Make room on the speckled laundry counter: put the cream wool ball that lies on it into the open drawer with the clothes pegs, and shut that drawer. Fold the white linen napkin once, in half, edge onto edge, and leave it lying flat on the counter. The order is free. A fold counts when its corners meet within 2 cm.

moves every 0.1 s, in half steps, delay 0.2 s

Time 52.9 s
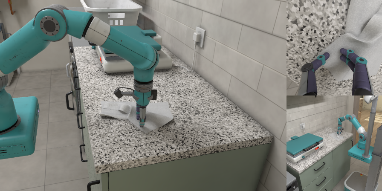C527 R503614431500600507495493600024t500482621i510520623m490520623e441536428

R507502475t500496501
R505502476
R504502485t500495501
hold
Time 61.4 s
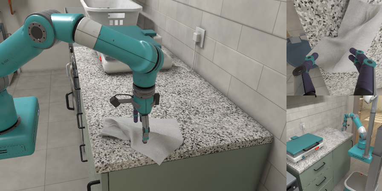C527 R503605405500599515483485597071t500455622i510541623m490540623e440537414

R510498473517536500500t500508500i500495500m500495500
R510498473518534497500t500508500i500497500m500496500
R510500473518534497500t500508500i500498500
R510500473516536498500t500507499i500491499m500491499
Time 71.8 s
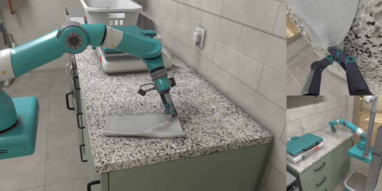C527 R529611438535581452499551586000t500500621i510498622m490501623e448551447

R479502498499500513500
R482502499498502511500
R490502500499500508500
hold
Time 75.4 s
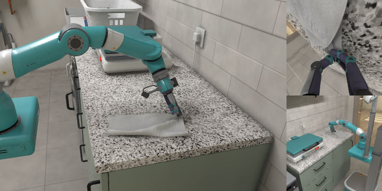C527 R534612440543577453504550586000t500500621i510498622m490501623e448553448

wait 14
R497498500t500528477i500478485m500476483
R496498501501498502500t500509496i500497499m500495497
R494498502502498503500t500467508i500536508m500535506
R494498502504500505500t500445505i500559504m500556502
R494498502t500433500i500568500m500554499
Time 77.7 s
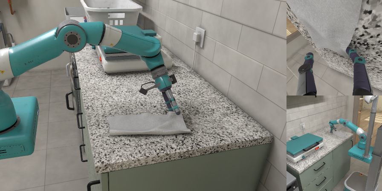C527 R532609441541580457501547588095t500436623i510535629m490556626e447550447

R495492526507498502500i500545475m500497501
R491488524507500502500i500529479m500494503
R485480516510506503500i500496503m500494503
R478478511515514507500i500480514
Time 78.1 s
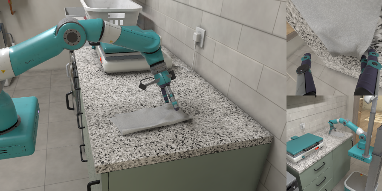C527 R530607446540583461499542591106t500436622i510584610m490567621e446548448

R473482510519522509500i500477516
R469486505520528507500i500483509
R467486499520530507500i500491504
R466488498520532510500
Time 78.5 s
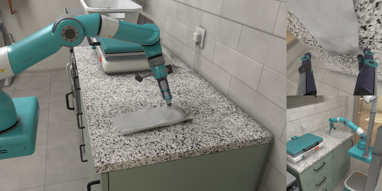C527 R525603449532589467509532594106t500436622i510569620m490563623e445545448

R467490499520532510500
R469490498520532510500
R468492497519532509500
R466494495518534507500
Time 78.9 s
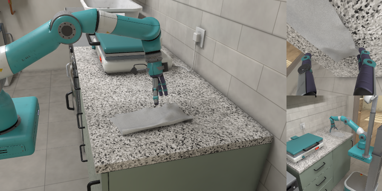C527 R518600449519595475529519594106t500436623i510563623m490563623e444543445

R468496497516534505500
R468498497515534507500
R468500494514536505500
R470504493512536503500
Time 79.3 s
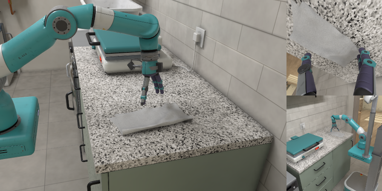C527 R510599448509598484551509585106t500436623i510563623m490563623e442538442

R470504493510536503500
R468506494508538501500
R470508493508538501500
R470508493508536501500
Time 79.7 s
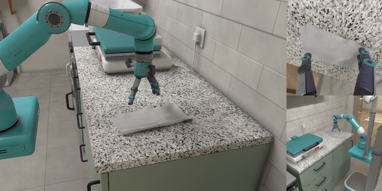C527 R504600447504599490572504569106t500436623i510563623m490563623e438534440

R471508494507536500500
R470508493506538501500
R470508493507538502500
R472508493507536502500
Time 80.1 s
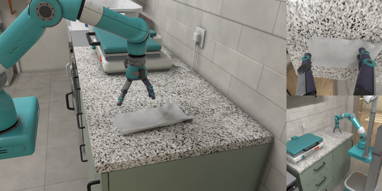C527 R497602445502600495589501546106t500436623i510563623m490563623e434528437

R475508493506530501500
R485504496503518500500
R494500499
R500500500500502500500
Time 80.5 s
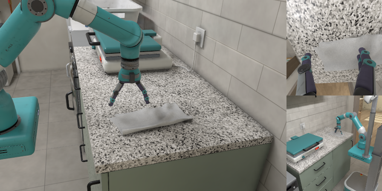C527 R491603444500600499597500524106t500436623i510563623m490563623e430525435

hold
hold
R497502500496496498500t500504500i500495501m500496500
R493504498494494495500t500512500i500487501m500488500
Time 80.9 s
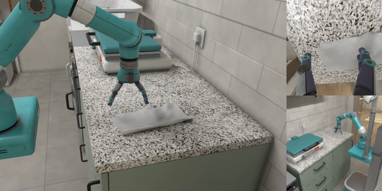C527 R491603444500600499598500522106t500436623i510563623m490563623e430524435

R492504499492492493500
R492502499491492494500t500509499i500490499m500490499
R492502499491494494500t500507499i500490499m500490499
R492504499492494496500t500506500i500490500m500489500
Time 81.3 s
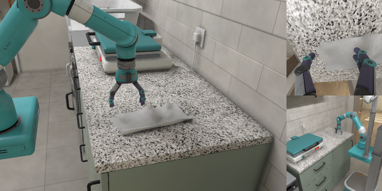C527 R490604444504600495596498526090t500447623i510551624m490552624e428523436

R492502499492494496500t500506500i500488500m500488500
R492504499492494493500t500506500i500488500m500488500
R492504499492494493500t500507500i500489500m500488500
R492502499491494494500t500508500i500488500m500488500
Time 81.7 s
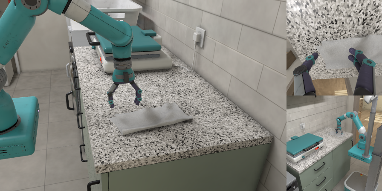C527 R488605443508599489595496531070t500455623i510539623m490539623e426521437

R492502499491494494500t500508500i500495500m500495500
R490504500491492494500t500509500i500495500m500495500
R490504497491492494500t500509500i500496500m500496500
R492504499491494494500t500504500i500499500m500499500
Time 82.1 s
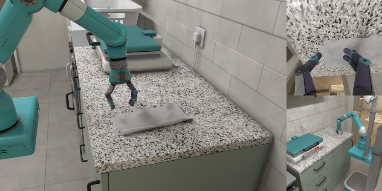C527 R486605443513598483593493536050t500464623i510528623m490528623e423520438

R492504499492494496500t500509498i500491498m500491498
R492502499494494495500t500504500i500498500m500499500
R492502499492494493500t500510498i500493499m500493499
R492504499491494494500t500501501i500502501m500502501
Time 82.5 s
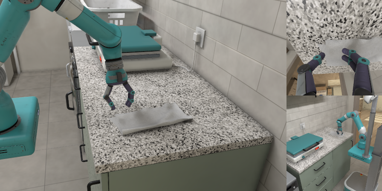C527 R485606442518596478591492541036t500472622i510523623m490523623e420518439

R492504499491494494500
R493504498491494494500t500498501
R492506499494494495500i500502500m500502500
R492508499495494496500
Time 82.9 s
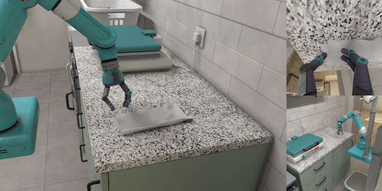C527 R483607442524593473589491546033t500475623i510523623m490523623e418517440

R493510498492496496500
R495516496492496496500
R497520500
R498522501
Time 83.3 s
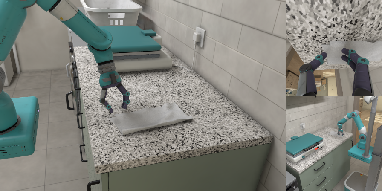C527 R482609441528591469586490549035t500475623i510524623m490524623e417517441

R500520500
R500516500
R499514498
R499512498
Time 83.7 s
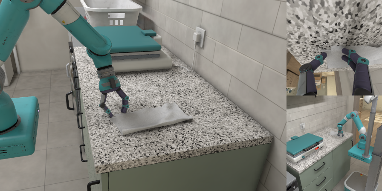C527 R481613441528590468586491550035t500475623i510524623m490524623e419518442

hold
R503508500t500498500
hold
hold
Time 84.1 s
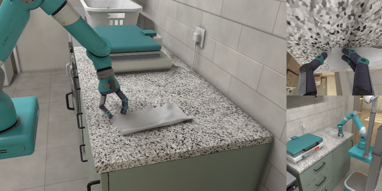C527 R481614441528590468586491550033t500476622i510524623m490524623e420518442

R503498500t500498501
R502490499
R505490496500506500500
R505494494500510500500
R505502496500508500500t500501500
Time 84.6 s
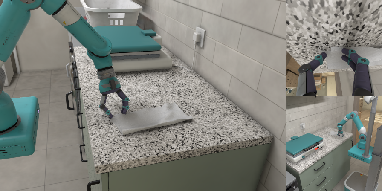C527 R481614441528591468586491550036t500474622i510524623m490524623e419518442

R502508499
R500510500
R500508500
hold
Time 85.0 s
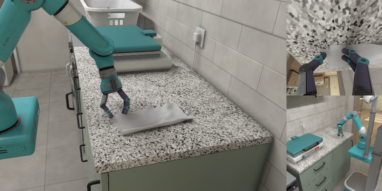C527 R482614440527591467588491546035t500474622i510524623m490524623e420519442

hold
R499504498500498500500t500508500i500491500m500492500
R496504498t500512500i500488500m500488500
R495504496502498499500t500507500i500494500m500494500
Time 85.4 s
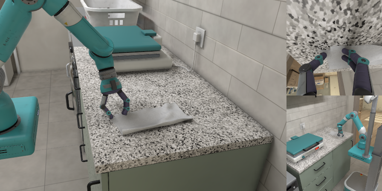C527 R482614440526591467588491546035t500475622i510524623m490524623e421519442

R494506495503498498500t500514495i500487496m500489496
R492506496503496498500t500525486i500476490m500480491
R492504496503496498500t500531480i500470486m500474487
R492502496502494496500t500520487i500480491m500482491
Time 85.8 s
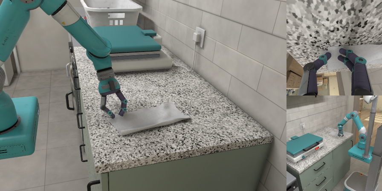C527 R481614440528591469587489547010t500489620i510515622m490512621e420518441

R493500498502494496500t500512494i500487496m500489496
R496500498503496498500t500507498i500492498m500494499
R498500497503498498500t500502501i500496500m500498501
Rt500499502i500499501m500500501
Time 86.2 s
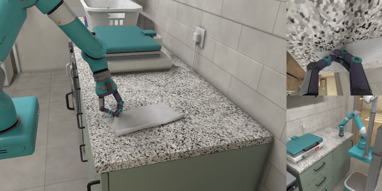C527 R479615439532590472585486551000t500498617i510506620m490504619e418517440

hold
Rt500499501
Rt500499501
R502502499498500501500t500498501i500499500m500500501
R500500500492500509500t500490503i500508502m500509502
R501498502483500517500t500474504i500523503m500524503
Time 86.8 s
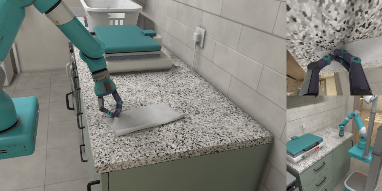C527 R479614439533590473585485551000t500496619i510507622m490505621e417516440

R501496502481500521500t500466502i500533501m500532501
R498496501483500520500t500471500i500532500m500528500
R497498500486500515500t500483499i500527498
R496500498492500509500i500520497
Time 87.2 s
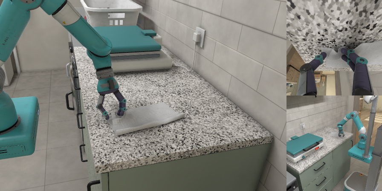C527 R479613439522590463586500552045t500469623i510528624m490529624e420518442

R496500498i500515498
R495500496498500501500
R495500496i500504500
R496500498i500499500
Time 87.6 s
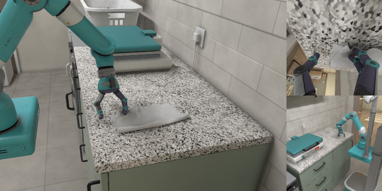C527 R478613438517589458585508552074t500458622i510550621m490541623e421520443

R496500498i500496501
R496500498i500494501
R495498496i500493501
R495498496i500493501
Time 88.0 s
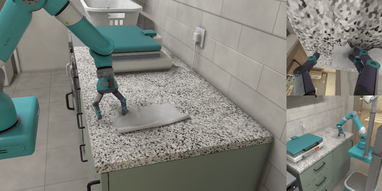C527 R477613438517589458585508552074t500457622i510551622m490541623e421519443

R496488498i500494501
R499476498
R501468502503500500500
R504466505507502502500
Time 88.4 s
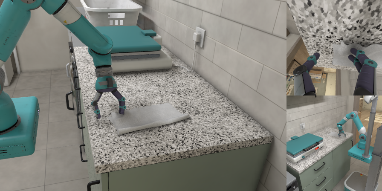C527 R476611437517589458585508552071t500457622i510543623m490541623e419518443

R509468508514504505500
R514472512522506509500
R516476515527506510500
R517478517530506510500
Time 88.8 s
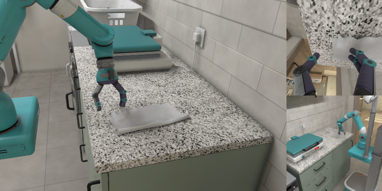C527 R477604439514592465586506551070t500457622i510542623m490541623e417516441

R516480518530508510500
R516480518530508510500
R517480517527506510500
R516482515526506508500
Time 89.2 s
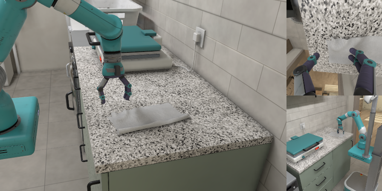C527 R480600443505599485588502547070t500457622i510542623m490541623e418517437

R510490510516504505500
hold
hold
R500500500
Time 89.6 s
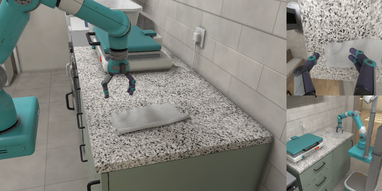C527 R483597446500600499590500544070t500457622i510542623m490541623e421518435

R500500500500498500500
R499504496500486500500
R500510490500472500500
R502512489500464500500
R502512489500462500500
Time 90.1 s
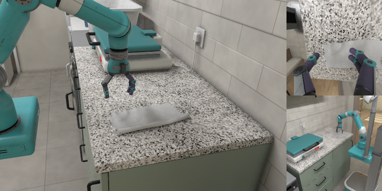C527 R483597446500600500588500548070t500457622i510542623m490541623e421518435

R499510488500462500500
R499510488498464501500
R502510489498464501500
R502512489500462500500
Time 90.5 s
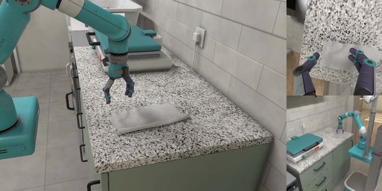C527 R483599443500600500572500570070t500457622i510542623m490541623e422519434

R502512489500462500500
R500510490500464500500
R500510490500464500500
R500510490500464500500
